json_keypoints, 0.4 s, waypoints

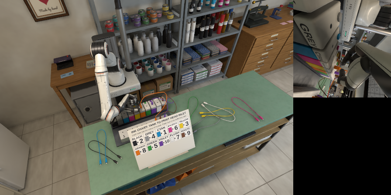R 431 94 994, 15 89 -43, -98 18 3, 5, tips 21 48 154, 25 85 158, 9 63 90, -15 61 80, -32 59 73. Base. Camera 1250 -91 1960, -66 20 -73, 36 93 -7
{"arm": {"points": [412.2, -13.0, 1045.6, 443.0, 91.5, 993.7, 418.6, 96.1, 994.3], "thumb": [21.1, 47.9, 154.3], "index": [25.2, 84.7, 157.9], "middle": [9.3, 63.4, 90.2], "ring": [-14.8, 61.0, 80.2], "little": [-31.7, 59.1, 72.7]}, "base": [0.0, 0.0, 0.000]}

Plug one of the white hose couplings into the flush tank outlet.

{"arm": {"points": [409.2, -27.6, 1159.2, 446.4, 75.8, 1107.3, 408.9, 82.8, 1108.4], "thumb": [23.1, 38.7, 154.8], "index": [24.5, 93.5, 156.9], "middle": [8.8, 61.7, 104.9], "ring": [-13.9, 58.1, 92.8], "little": [-30.8, 56.6, 82.5]}}
